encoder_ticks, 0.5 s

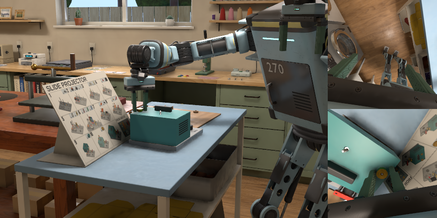R joints 94 32 -70 72 74 -96 131, 597 -241 940, 0 1 -100, 100 -7 0, 31. L joints 143 68 -86 123 -59 111 -110, 333 313 1198, 0 0 -100, 15 -99 0, 110. Torso joints 459. Base. Camera 1175 1206 1282, -42 -88 -22, -90 43 0
3116,2411,1249,2867,2889,961,3539,31,3673,2816,1066,3442,1372,3308,794,110,459,0,0,2048

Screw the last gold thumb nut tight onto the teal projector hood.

3129,2478,1282,2965,2916,906,3592,31,3673,2815,1067,3443,1372,3308,795,110,459,0,0,2048
